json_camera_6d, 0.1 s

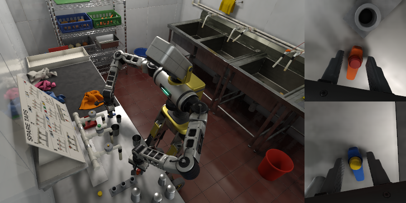R -320 99 1441, -7 73 68, -50 -61 61, 40. L -82 411 1131, -6 73 68, -87 -38 32, 40. Base. Camera 1095, 7 -73 -68
{"right": {"position": [-0.320, 0.099, 1.441], "rotation": [-0.862, 0.297, -0.410, -0.502, -0.614, 0.609], "gripper": 0.040}, "left": {"position": [-0.082, 0.411, 1.131], "rotation": [-0.490, 0.575, -0.656, -0.869, -0.377, 0.320], "gripper": 0.040}, "base": [0.000, 0.000, 0.000]}

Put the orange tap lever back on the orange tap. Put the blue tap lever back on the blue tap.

{"right": {"position": [-0.320, 0.102, 1.445], "rotation": [-0.862, 0.296, -0.412, -0.502, -0.614, 0.609], "gripper": 0.040}, "left": {"position": [-0.082, 0.415, 1.135], "rotation": [-0.489, 0.569, -0.661, -0.869, -0.379, 0.318], "gripper": 0.040}, "base": [0.000, 0.000, 0.000]}
